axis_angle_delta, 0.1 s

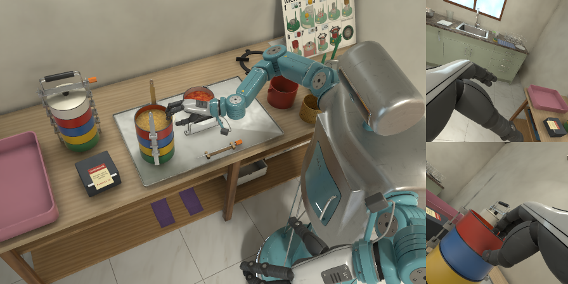R 562 -332 176, 71 -12 -70, 69 -12 72, 30, tips 15 25 125, 21 69 125, 4 70 125. L 436 317 545, 44 -72 -54, -82 -57 10, 96, tips 15 12 123, 21 -106 124, 4 -106 125. Base. Camera 596 560 1137, -12 -62 -77, -99 15 4

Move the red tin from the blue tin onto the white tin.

right position: 0.0 0.0 0.0; gripper: 0.0; thumb: 0.3 2.6 -0.7; index: 0.0 -1.5 -0.5; middle: 0.0 -0.8 0.1
left position: 0.0 0.0 0.0
base: 0.0 0.0 0.0
